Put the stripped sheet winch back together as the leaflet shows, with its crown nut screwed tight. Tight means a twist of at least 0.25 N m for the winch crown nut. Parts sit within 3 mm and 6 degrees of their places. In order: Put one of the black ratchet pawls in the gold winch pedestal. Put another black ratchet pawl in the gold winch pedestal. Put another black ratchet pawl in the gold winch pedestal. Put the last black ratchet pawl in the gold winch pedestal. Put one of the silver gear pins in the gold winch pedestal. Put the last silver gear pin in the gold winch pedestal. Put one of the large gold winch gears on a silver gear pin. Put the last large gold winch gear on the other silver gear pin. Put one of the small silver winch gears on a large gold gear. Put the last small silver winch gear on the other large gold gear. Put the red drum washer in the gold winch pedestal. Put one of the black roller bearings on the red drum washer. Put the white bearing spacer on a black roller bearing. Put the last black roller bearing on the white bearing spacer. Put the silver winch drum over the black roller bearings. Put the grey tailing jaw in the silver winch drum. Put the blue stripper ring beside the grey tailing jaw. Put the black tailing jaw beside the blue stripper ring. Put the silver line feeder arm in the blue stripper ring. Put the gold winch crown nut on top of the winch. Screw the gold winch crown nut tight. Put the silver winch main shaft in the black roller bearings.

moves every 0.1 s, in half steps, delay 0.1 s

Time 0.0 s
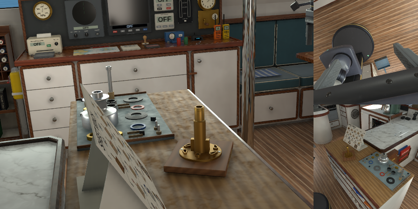C518 R637570601500600500487500599110e694538544

hold
B502498500
B506493501
B511486502
B517479502
B522472502
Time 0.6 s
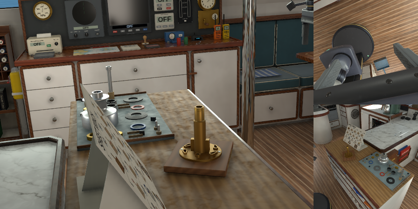C518 R632570606499600500487500599110e689538549

B527466503
B531461504
B535457505
B539452505
B541449505
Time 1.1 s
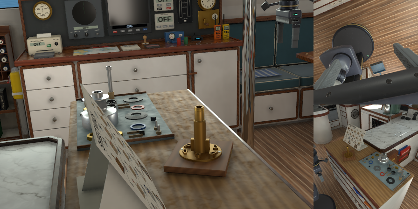C518 R607570627500600500485500599110e669538569

B541448506
B543446506
B543447505
B543447505
B541449506
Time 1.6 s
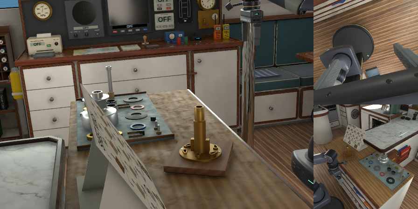C518 R582570648500600500483500599110e641538594

B539452506
B536455505
B533459504
B529464503
B524471503
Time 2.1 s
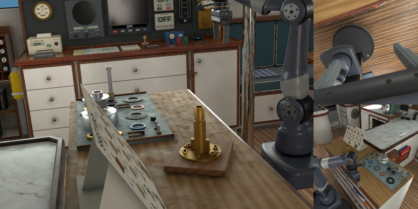C518 R556570669500600500481500598110e618538614

B519477503
B513483502
B508490501
hold
hold
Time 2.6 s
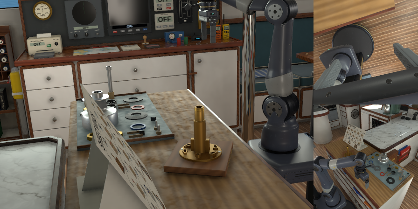C518 R550570673500600500481500598110e610538620

hold
hold
hold
R500496500
R500490500e500490500
R500482500e500480500
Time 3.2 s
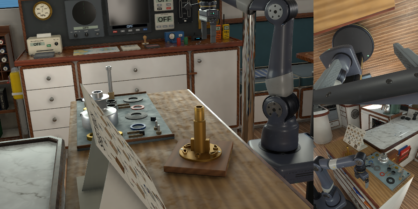C518 R550569673500600500481500598110e610537620

R500472500e502470499
R500464500e500464500
R500456500e500460500
R500452500e498460501
R500450500e496460502
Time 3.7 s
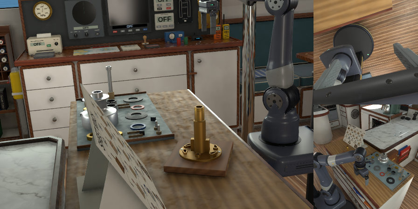C518 R550559673500600500481500598110e610528621

R500454500e498460501
R500460500e500460500
R500462500e500460500
R500462500e502460499
R500460500e500460500
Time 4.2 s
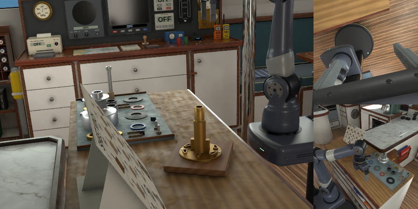C518 R550546673500600500481500598110e610516621

R500462500e500460500
R500458500e500460500
R500460500e500460500
R500458500e500460500
R500460500e500458500
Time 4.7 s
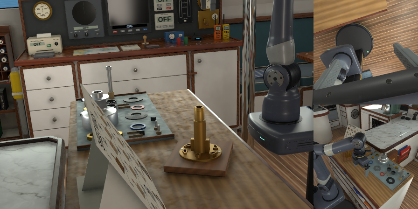C518 R550534673499600500481500598110e610505621

R500458500e500458500
R500460500e502458499
R500460500e500458500
R502460499e500460500
R501458502e500460500
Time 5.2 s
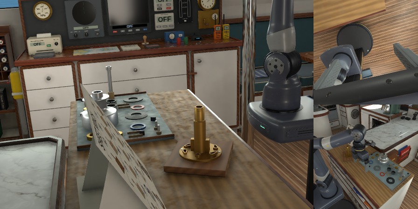C518 R550524673500600500481500598110e610494621

R501458502e500458500
R500458500e500458500
R500460500e500460500
R500460500e500460500
R500460500e500460500
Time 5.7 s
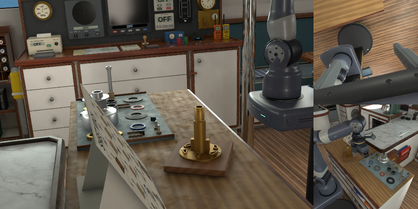C518 R550512673500600500481500598110e610483621

R500460500e500460500
R500464500e502460499
R500470500e504460498
R500478500e504468498
R500488500e502484499
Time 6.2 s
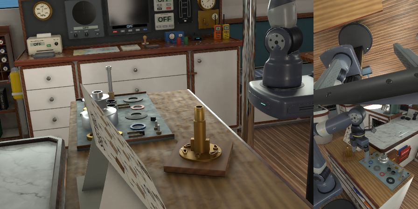C518 R550504673499600500481500598110e611472620

hold
hold
R477530470
R454564441499500503496
R445578428500500504500
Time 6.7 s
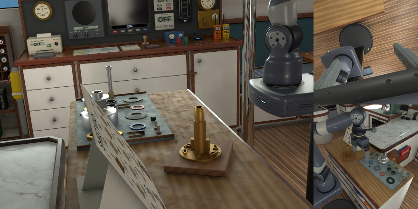C518 R545511667499600500481500598106e612472619

R443580424499500507487
R440580423498500508500
R440582423498500508483
R441584425498500508500
R441584425497500511483
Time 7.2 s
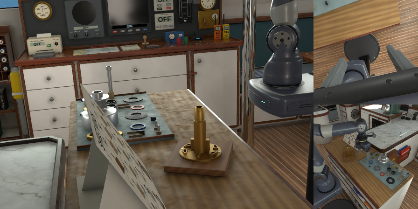C518 R529533646493600499481499598080e613472618

R440584423497500511500
R441582425499500510483
R442582427498500508500
R441586425496500509484
R440584428497500511500
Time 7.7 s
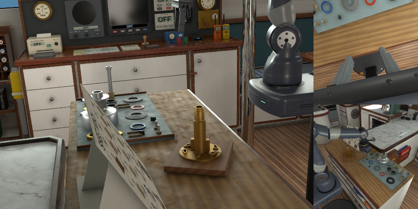C518 R513557625485599497481500598046e601472619

R441582430499500510490
R442586427498500508500
R443586429496500509500
R443588429497500511500
R447588431499500510500
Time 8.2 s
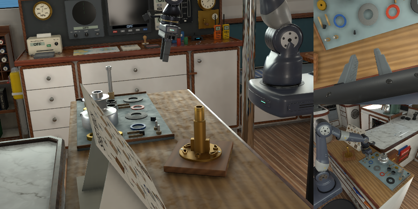C518 R497581605478597496481500598036e581478615

R453588439
R459586450497500504500
R477550474
R493516492
hold
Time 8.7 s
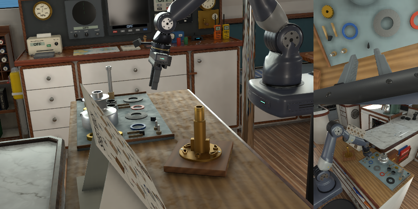C518 R488598594475597495481500598036e566485610

hold
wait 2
R502498504
R502496504
hold
hold
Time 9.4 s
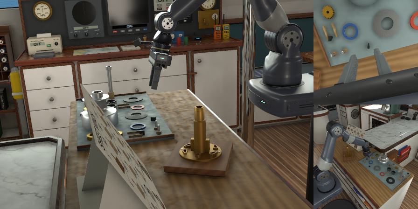C518 R488597595475597495481500598036e566485610

hold
R500514504501530490500
R502528508501562481500
R501528506499574478500
R503522505496576477500
R504520503492576477500
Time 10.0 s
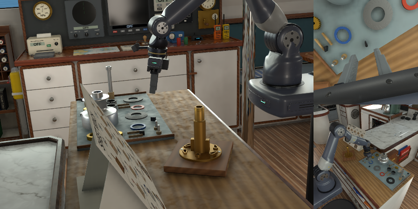C518 R488602596488599503525500597036e558491607

R504522500489578479500
R504520498485578481500
R502520499482578485500
R499520498481578485500
R498518496478578489500
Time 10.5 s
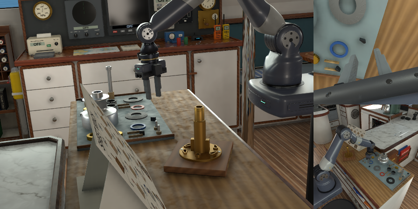C518 R489609595507599488588500547036e550497611

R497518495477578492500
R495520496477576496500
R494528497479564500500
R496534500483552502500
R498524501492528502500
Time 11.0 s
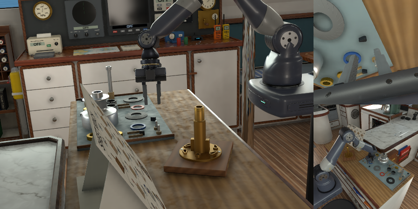C518 R487616594497595468599499488036e548499616

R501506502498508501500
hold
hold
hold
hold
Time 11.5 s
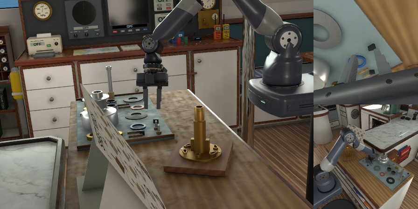C518 R487618594494594467598500480036e547499616

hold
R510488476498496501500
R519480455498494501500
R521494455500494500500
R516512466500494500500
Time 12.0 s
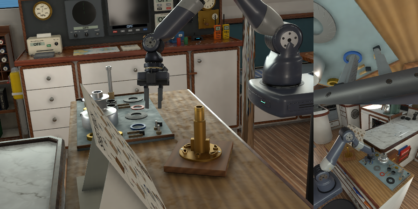C518 R489615588494594466599500483036e549498612

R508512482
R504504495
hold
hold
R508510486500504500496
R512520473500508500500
